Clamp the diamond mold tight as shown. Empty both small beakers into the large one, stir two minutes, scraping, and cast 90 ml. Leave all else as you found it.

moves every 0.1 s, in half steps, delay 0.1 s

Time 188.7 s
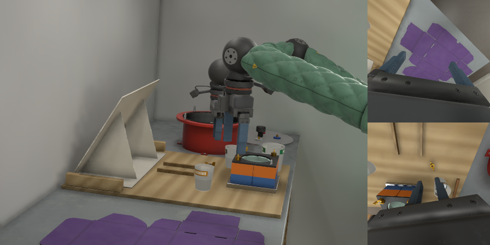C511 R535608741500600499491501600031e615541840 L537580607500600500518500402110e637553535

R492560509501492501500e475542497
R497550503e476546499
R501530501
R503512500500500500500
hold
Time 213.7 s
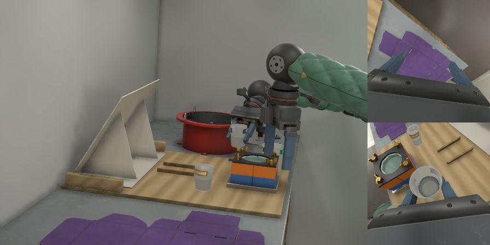C511 R554607746462567436417504555052e680585851 L559580580500600500518500402110e659553507

R564480495504530473500
R565488494504530473500
R568494494504530470500
R568496494504532470500
R566496495504532470500
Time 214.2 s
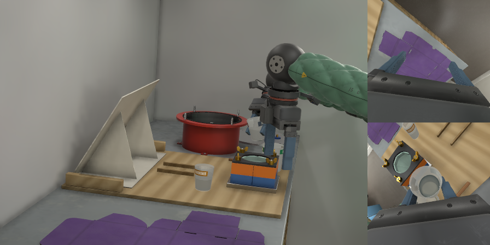C511 R569601745464578448436520575052e684586852 L559580580500600500518500402110e659553508

R566496495504530470500
R568496494504530470500
R568496494505530472500
R568498494505530472500
R561502495504528473500
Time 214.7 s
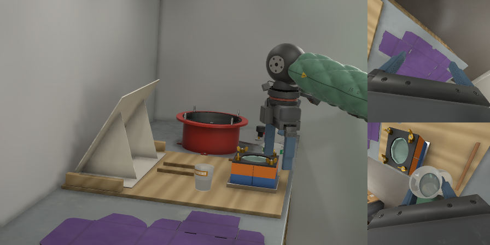C511 R586601744472588460466530589052e686587853 L558580580500600500518500402110e659553508

R547510495503520480500
R530518495501512487500
R514514497
hold
hold
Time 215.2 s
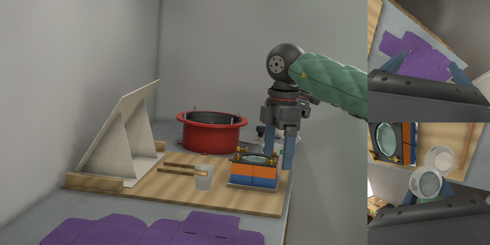C511 R596605744480592466486532594052e687588853 L558580580500600500518500402110e659553508

hold
R503494497499502493500
R504494496496506484500
R503492494493508479500
R504492493491510475500
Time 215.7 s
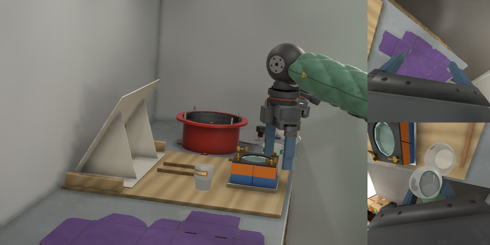C511 R596605743486592464491534593052e686587853 L559580580500600500518500402110e659553508

R504492493491510475500
R504492493491510475500
R503492494490510476500
R501492493488512475500
R501494493488512475500
